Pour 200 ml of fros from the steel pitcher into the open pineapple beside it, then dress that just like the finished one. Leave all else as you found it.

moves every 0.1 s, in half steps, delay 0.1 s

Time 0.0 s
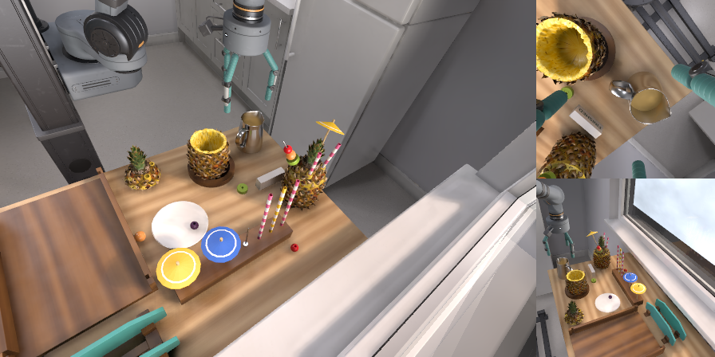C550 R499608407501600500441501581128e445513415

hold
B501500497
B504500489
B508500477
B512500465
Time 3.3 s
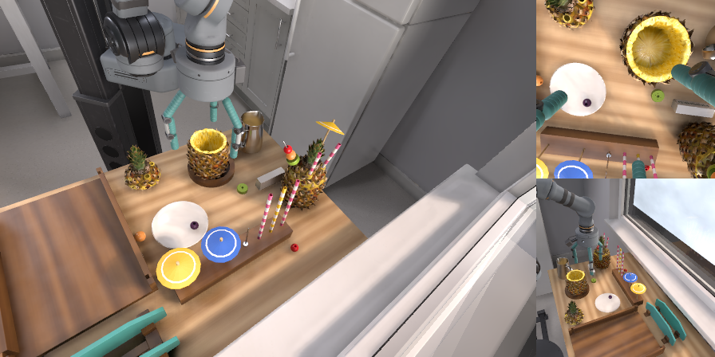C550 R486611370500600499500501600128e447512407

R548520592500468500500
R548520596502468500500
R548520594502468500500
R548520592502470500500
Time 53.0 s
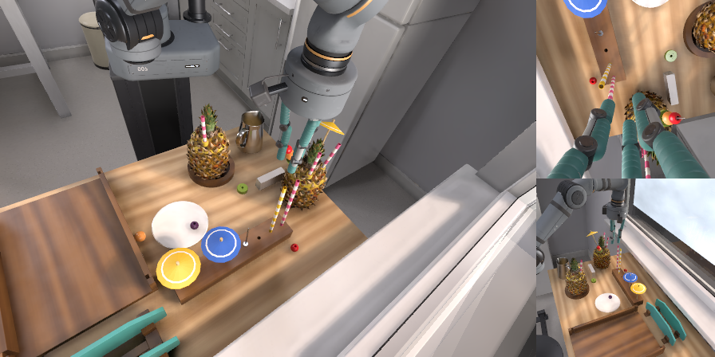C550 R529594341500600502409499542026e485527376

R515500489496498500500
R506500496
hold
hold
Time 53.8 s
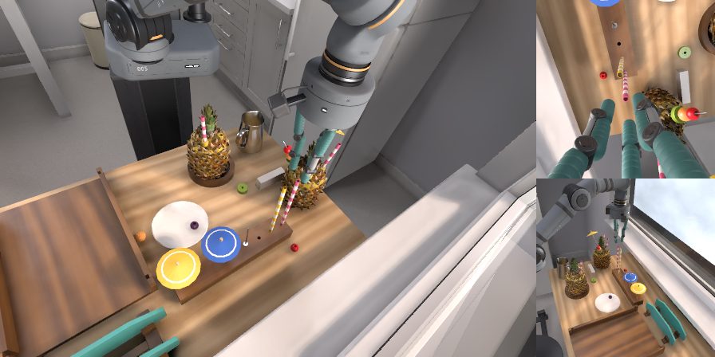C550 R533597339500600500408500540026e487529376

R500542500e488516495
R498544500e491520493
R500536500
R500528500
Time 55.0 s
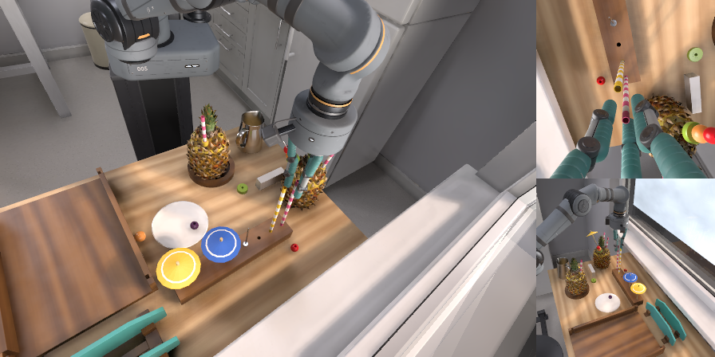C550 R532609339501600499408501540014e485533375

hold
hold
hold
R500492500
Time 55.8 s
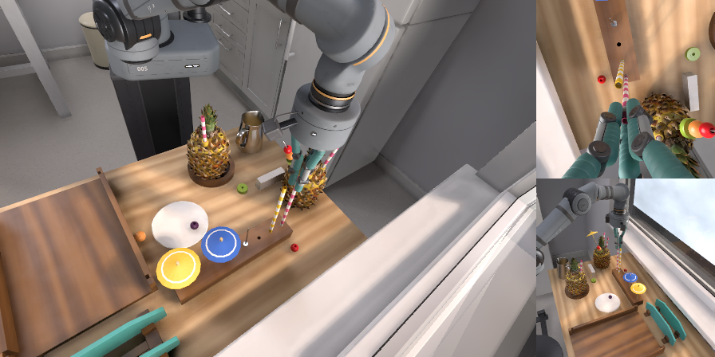C550 R532604339501600499409501540007e485531375

R500474500
R500488500
hold
hold
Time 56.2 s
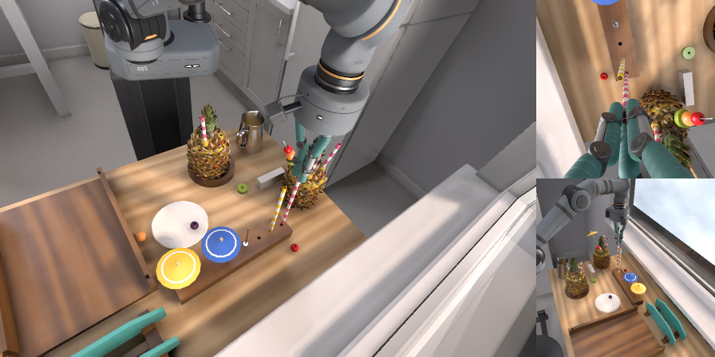C550 R532599339501600499408501540006e486529376

R493496509500504502500
R484488519500510502500
R469474537500520504500
R456460554500528504500
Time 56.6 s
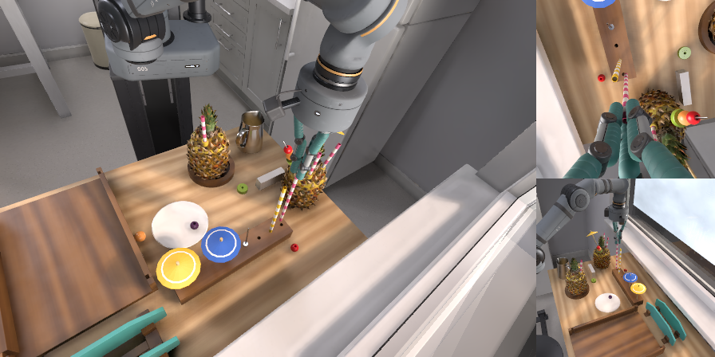C550 R530597342500600499411500545006e482525378

R445452567500534506500
R438448575501540508500
R436446577501542510500
R436446579501542510500
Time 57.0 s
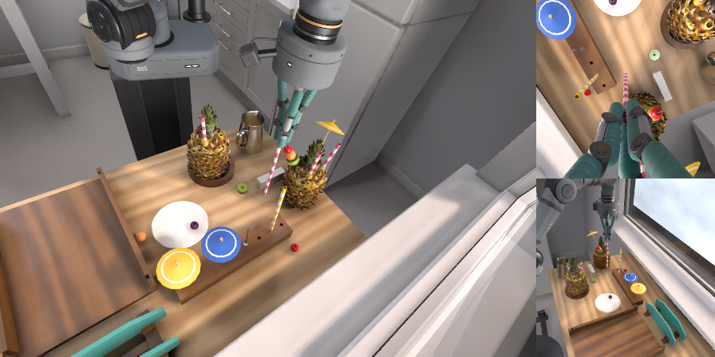C550 R518587357496600499426497567006e470514389

R436446579501542510500
R438446577499540510500e447470540
R444450571499536508500
R449458560499532508500
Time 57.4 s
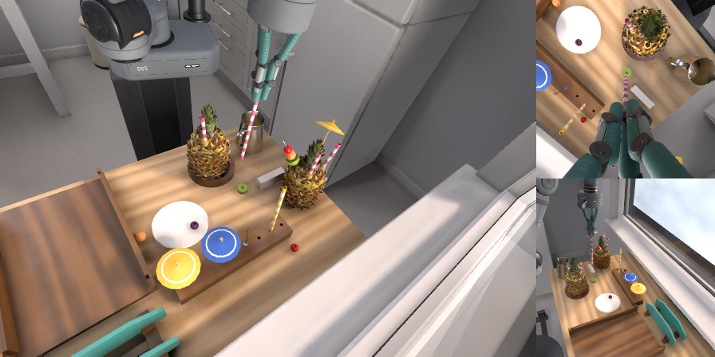C550 R505575373490600500450495586006e457506398

R463472543501524508500
R480482528500514506500
R491492513502508504500
R498498504502502502500
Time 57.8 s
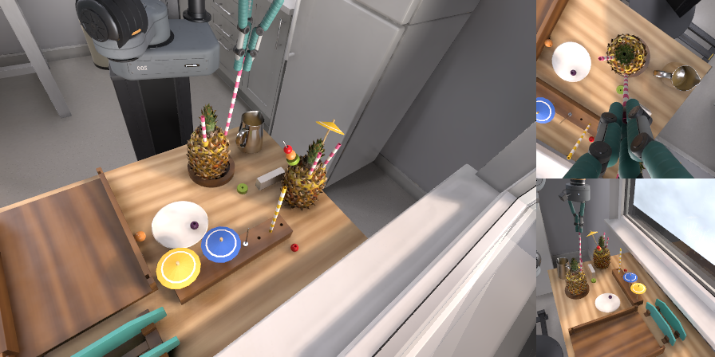C550 R498569382487599501464494593006e453503401

hold
hold
R498502500
R494506502
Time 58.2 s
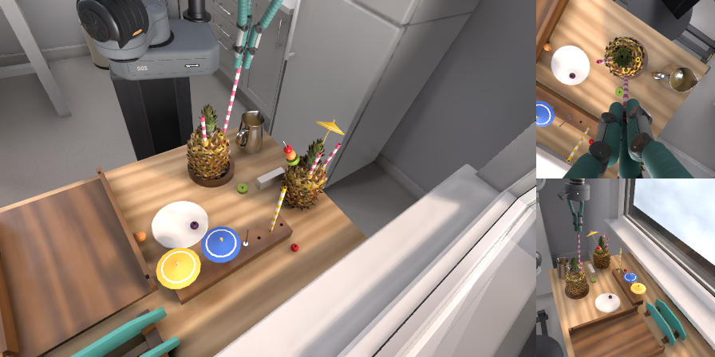C550 R498569382486599502464493593006e453504401

R490510503
R490512503
R494516502
R498518500
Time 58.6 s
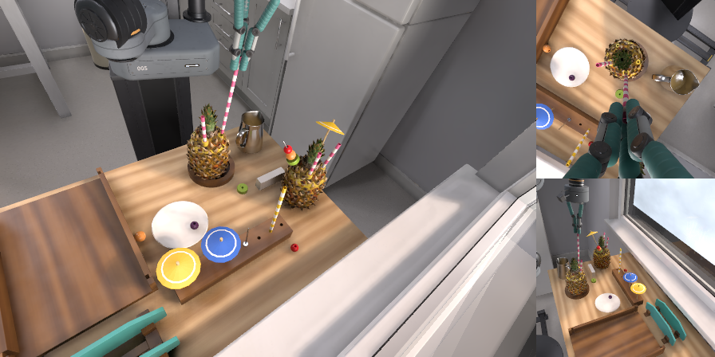C550 R496571382486599502464493593006e452503401

R500518500
R500520500
R496528500
R492538501
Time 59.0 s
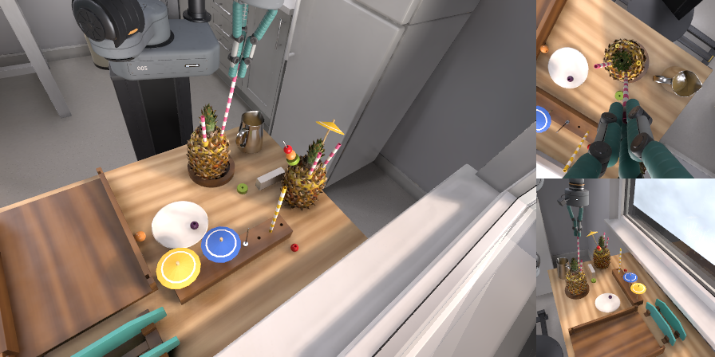C550 R496576382486599502464493593006e451504401

R492550501
R492558501
R490566503
R490570503
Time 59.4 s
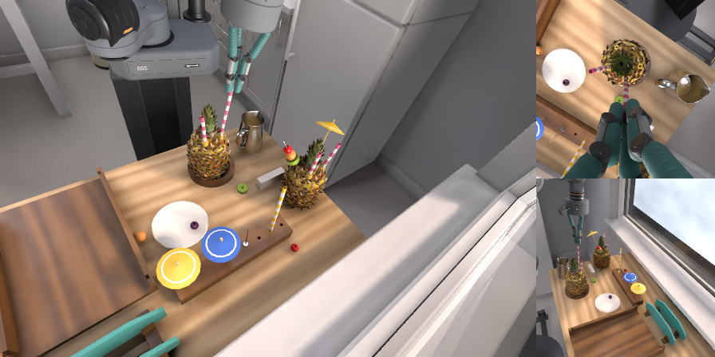C550 R494586382486599502464493593006e450504401

R490566501
R490558501
R494542502
R496526502
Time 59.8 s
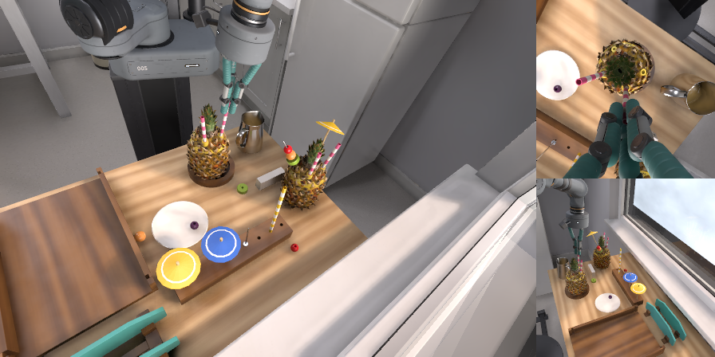C550 R492602383486599502464493593006e451507400

R498512500500500500500
hold
hold
hold
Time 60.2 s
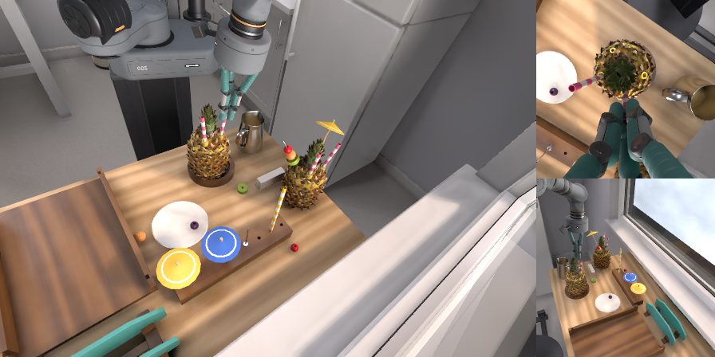C550 R492604383486599502464493593006e452507400

R500500500500500500510
hold
hold
hold
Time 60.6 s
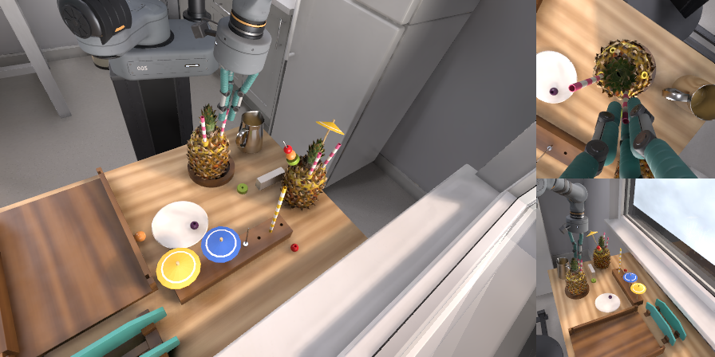C550 R492604383486599502464493593016e452507400

hold
hold
R502492500
R502484500
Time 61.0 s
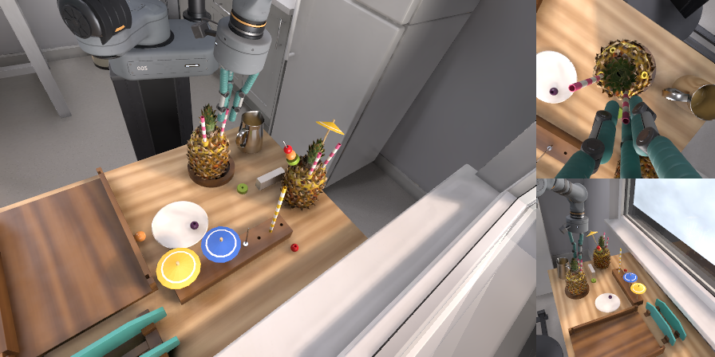C550 R492604383486599502464493593016e452507400

R504470498
R506458496500502500500
R505458486500510500500
R499468468498520500500
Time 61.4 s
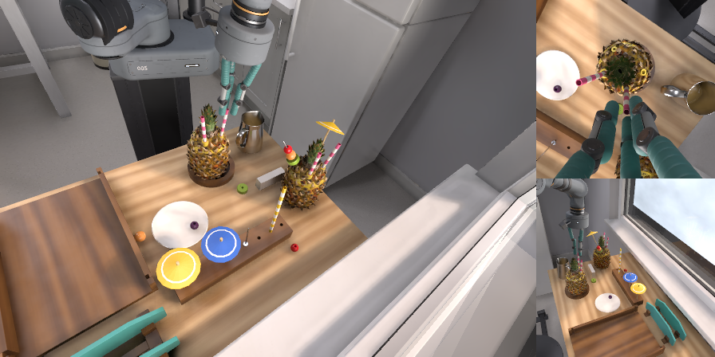C550 R493596382486599502466493594016e450506400

R493486444496534498500
R490504425494548497500
R484520405492558497500
R481528395490566497508e500526452
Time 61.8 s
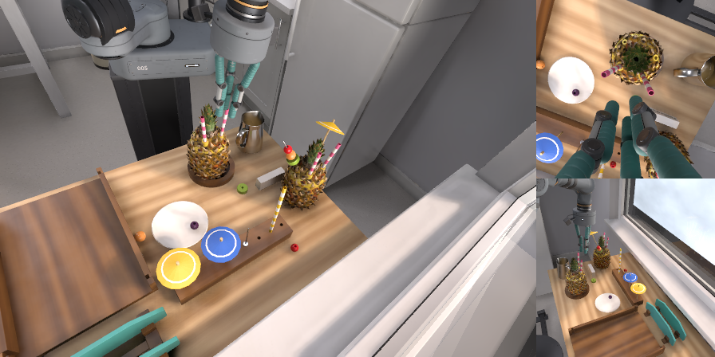C550 R491594369489599503494497600016e450507394

R481530393492568497500e498532446
R481530393492566495500
R481530391492568495500
R481530391492570495500
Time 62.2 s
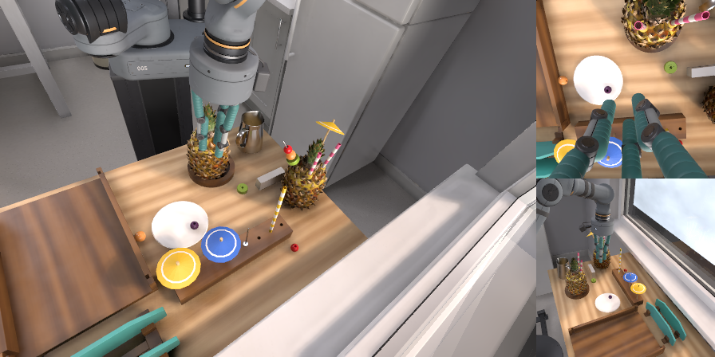C550 R487601346492600502543501590024e451515381

R483530393494568495500
R483530395494568495500
R483530395494566497500
R484530397494566497500
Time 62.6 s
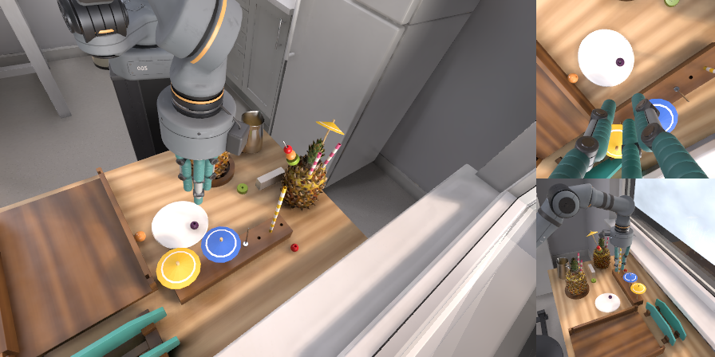C550 R483607323496600502582502557024e452524366

R484526403496560494500
R487522417496552494500
R491516441496538496500
R497510466496522498500
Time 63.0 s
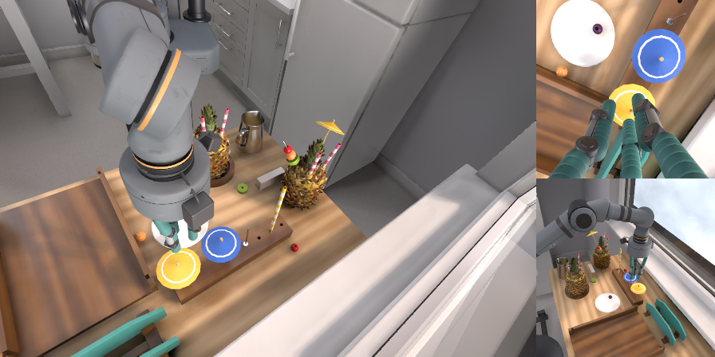C550 R479613303500600501599500517024e453535354

R501502484
R502500494498502500500
hold
hold
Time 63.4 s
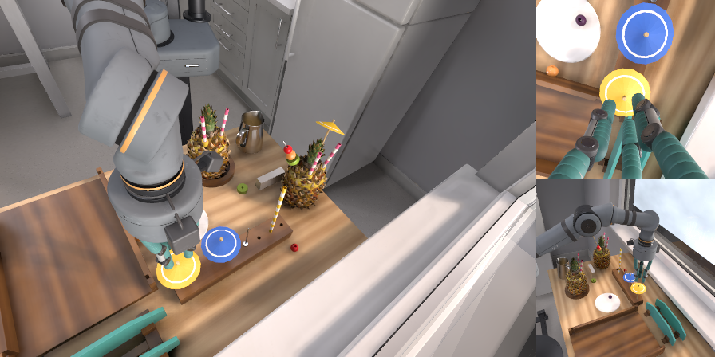C550 R479614300500600500599500511024e454536353

hold
hold
R500508502
R500516500
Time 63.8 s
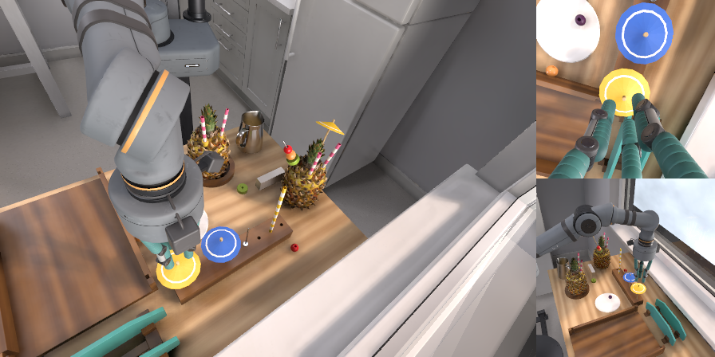C550 R479614300500600500599500511024e453536353

R498526500498500500500
R498534500496500498500
R498536502
R498530500e494516497
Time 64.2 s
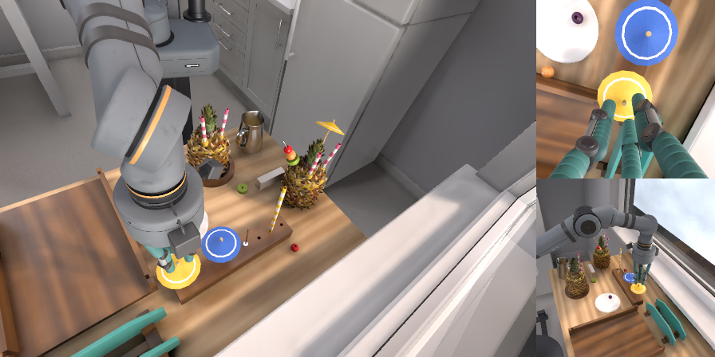C550 R478620300501600498599499511024e452537354

R500520500
R500510500
R500504500
hold
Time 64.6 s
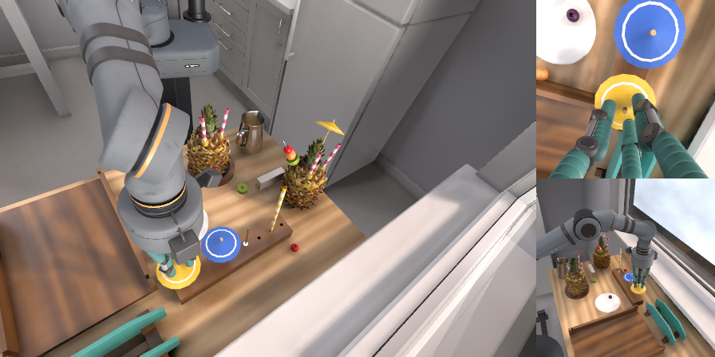C550 R478624300501600498599499511024e452539353

hold
R500500500500500500483
hold
hold
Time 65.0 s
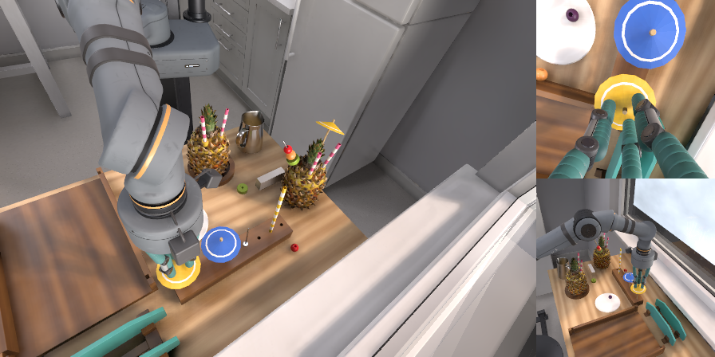C550 R478624300501600498599499511022e452539353

hold
hold
hold
R500498500
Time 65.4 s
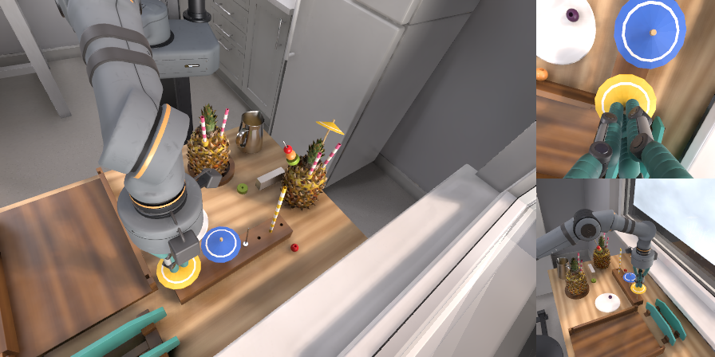C550 R478624300501600498599499511005e452539353

R500490500
R500480500
R500466502
R500456502
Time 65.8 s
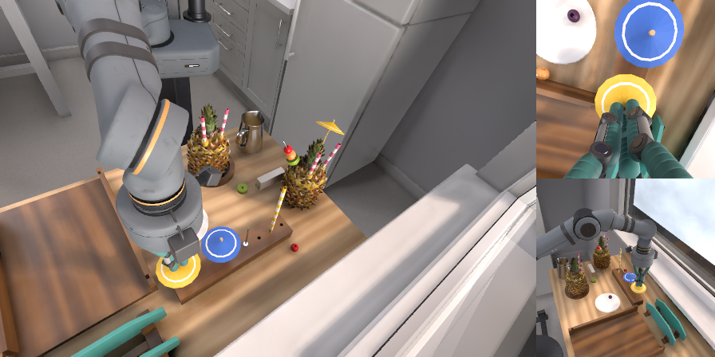C550 R478621300501600498599499511005e452537354

R500460500
R500474500
R500488500
hold
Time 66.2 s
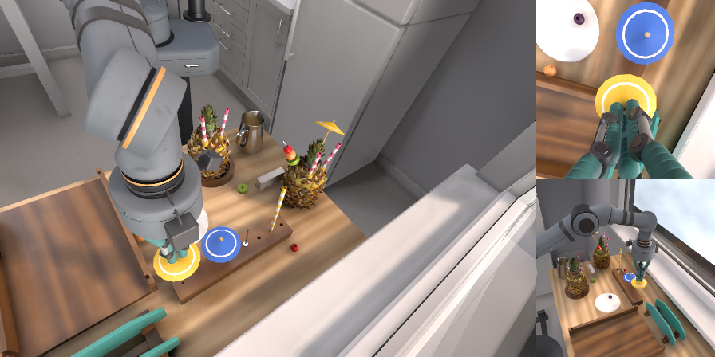C550 R478613301501600498599499511005e452535355

hold
hold
R506490502498494502500
R514478505498488502500
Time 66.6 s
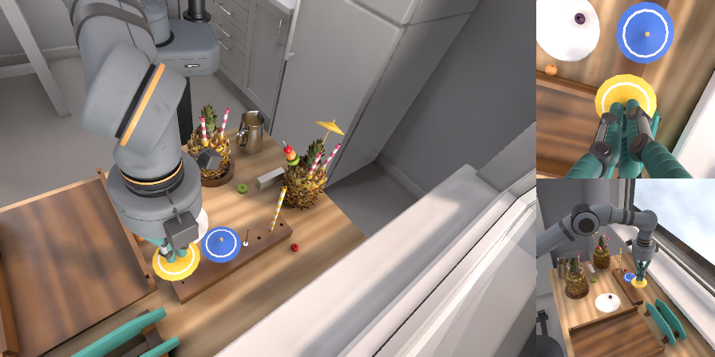C550 R478613301501600498599499511005e452534355

R527456508496478502500
R537438509494468504500
R547422512495460508500
R555410514493454509500
